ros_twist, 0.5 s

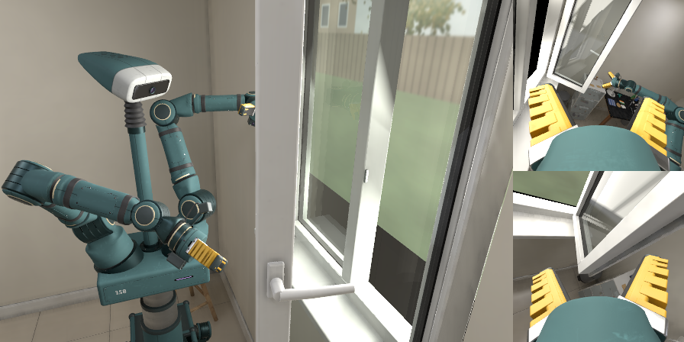R 621 134 1327, 61 66 -43, 73 -26 63, 87. L 151 396 1528, 98 -21 -7, -17 -92 36, 87. Camera 1244 -7 1807, -87 31 -38, 33 94 0

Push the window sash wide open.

right_twist: {linear: {x: -0.006, y: -0.014, z: 0.001}, angular: {x: 0.00, y: 0.00, z: 0.00}}
right_gripper: {position: 0.087}
left_twist: {linear: {x: 0.000, y: 0.000, z: 0.000}, angular: {x: 0.00, y: 0.00, z: 0.00}}
left_gripper: {position: 0.087}
